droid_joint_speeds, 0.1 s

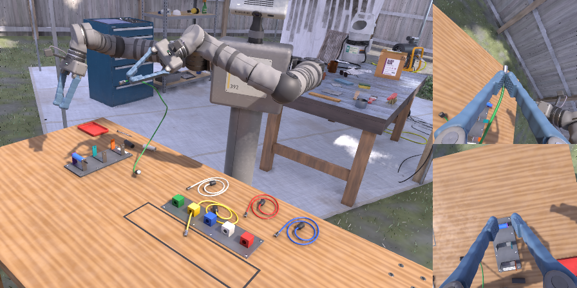R joints 78 86 -62 102 110 -105 -108, 506 -591 264, 38 -18 -91, -42 -91 0, 26. L joints 91 -7 -71 93 64 -86 -48, 541 -295 412, 68 -59 -44, -20 -72 66, 0. Camera 1476 206 712, -88 -20 -44, -26 96 9

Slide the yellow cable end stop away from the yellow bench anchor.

[0.00, 0.00, 0.00, 0.00, 0.00, 0.01, -0.01, 0.79, 0.00, 0.36, 0.00, 0.05, 0.20, -0.04, -0.24, 1.00]
